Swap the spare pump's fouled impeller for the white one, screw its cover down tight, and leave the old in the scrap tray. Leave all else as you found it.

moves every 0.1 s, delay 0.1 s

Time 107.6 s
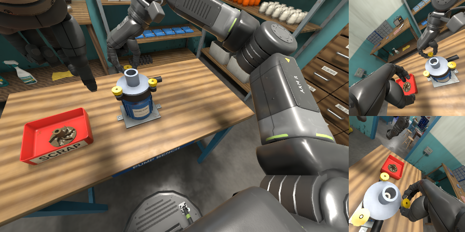C553 R467564345500600499404500473022t514527625i524562625m506565626r490542556l478542551e559535330 L463539299500600501566501425042t516482624i524424625m506425625r490460566l478461560e410495242

R489498493t499498500i500502500m500503500e494496499
R501498460i500503500r500499501l500499501
R521497460501500500500t501500500i500503500r500498503l500499503
R531498484t510508500
R519498527l501499502
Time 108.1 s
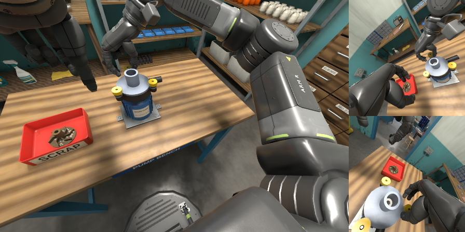C553 R466564339500600499404500473032t511521625i524566625m506569626r490541558l478541552e561534329 L463539299500600501566500425042t516482624i524424625m506425625r490460566l478461560e410494241

R496500550t501502499i500501500r500500502l501498503e476503503
R473501542t500501500m499496499l501499504e458497503
R468502514m499490497r500500502
R482499471i498495499m500498499r500500502
R505497447i499499500r500500502l500500502
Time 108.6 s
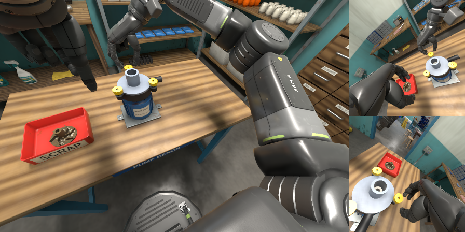C553 R463564352500600499404500473028t515525625i524569625m506568625r490540561l478539557e553535330 L463539299500600501566500425042t516482624i524424625m506425625r490460566l478461560e410495242

R528496458r500500502e539498497
R533497484t512508500r500500502e533502497
R518499528r500500502e506503500
R495501552r500500502e476504503
R472501543t499500500m499498500
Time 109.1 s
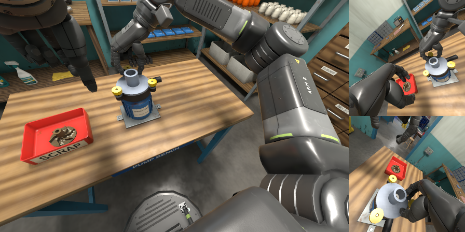C553 R471564342500600499404500472029t516525625i523568625m507570625r490540564l478539559e564535330 L463539299500600501566501425042t516482624i524424625m506425625r490460566l478461560e409495243

R467503515t499500500m499490498
R482500471m500498500
R505497447e524495498
R528496458e539498497
R534497484t514508500e533502497
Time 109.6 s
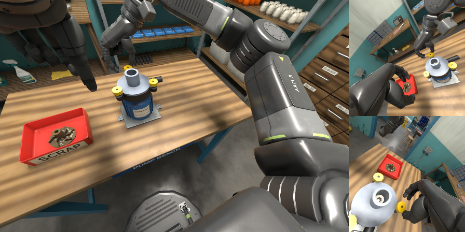C553 R464564344501600500404501473035t503518624i523568625m506568625r490540566l478539559e557534329 L463539299500600500566500425042t516482624i524424625m506425625r490460566l478461560e410494241

R518498528t506505500e506504500
R495501551t501501500e476503503
R472502542
R467503515m498489497
R482500472m500498499
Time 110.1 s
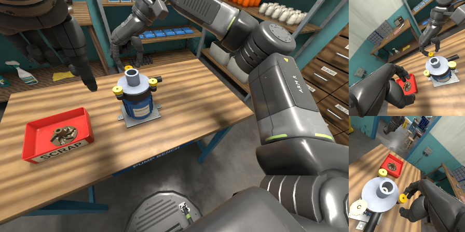C553 R467564352500600499404500473031t516525625i524572626m506570626r490540566l478539559e557535331 L463539300500600501566501425042t516482624i524424625m506425625r490460566l478461560e410495243

R505496447e524495498
R528496458e539497497
R534497483t513508500e533502497
R518499528e507506500
R495501551t501501500e474505504
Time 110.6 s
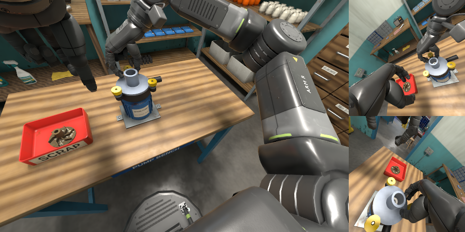C553 R470564339500600500404500473029t515524625i523568625m506568625r490540566l478539559e564534329 L463539299500600501566501425042t516482624i524424625m506425625r490460566l478461560e410494242

R472502542t499500500e457500504
R467503515m498489498e465497501
R482500472m499498500e495494499
R506497447
R528496458m500501500
